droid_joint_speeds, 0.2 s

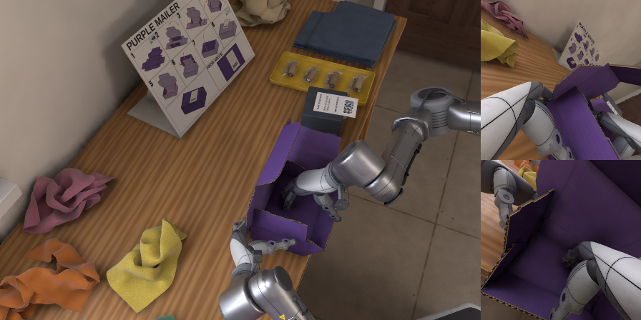R joints 62 27 -62 108 40 -99 82, 619 10 807, -14 0 -99, 99 -2 -14, 104, tips 8 -15 131, 25 113 135, 7 110 136, -11 113 132. L joints 33 24 -4 93 82 -75 47, 677 114 841, -33 -90 -28, -93 26 26, 104, tips 9 10 133, 25 -111 135, 6 -114 135, -11 -115 131. Torso joints 585. Base. Camera 460 696 1832, 29 -57 -77, -90 -44 -1

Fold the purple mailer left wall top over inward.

[0.05, -0.02, 0.02, -0.13, 0.03, 0.05, -0.07, 0.07, 0.000, 0.000, 0.000, 0.000, 0.000, 0.000, 0.002, 0.005, 0.000, 0.000, 0.000, 0.000, 0.00, 0.00, 0.00, 0.01, 0.00, 0.00, 0.00, 0.00, 0.000, 0.000, 0.000, 0.000, 0.000, 0.000, 0.000, 0.000, 0.000, 0.000, 0.000, 0.000, 0.000, 0.000, 0.000, 0.00]
